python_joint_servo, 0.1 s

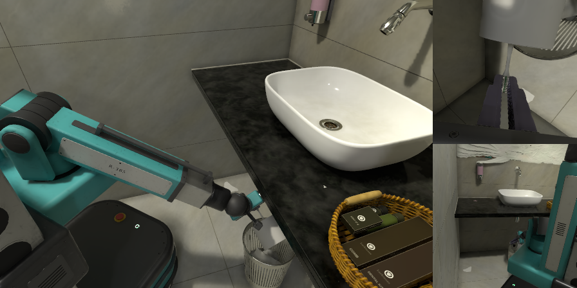R joints 63 60 70 53 -49 -148, 465 -463 355, 69 -3 -72, -56 60 -57, 9. Torso joints 328. Camera -240 -676 1195, 71 39 -59, 48 -88 -1
arm.servo_j([1.101, 1.039, 0.070, 0.930, -0.848, -2.588])
arm.gripper.move(0.009)
torso.move(0.328)

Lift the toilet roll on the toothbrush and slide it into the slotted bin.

arm.servo_j([1.152, 1.011, 0.106, 1.009, -0.984, -2.593])
arm.gripper.move(0.000)
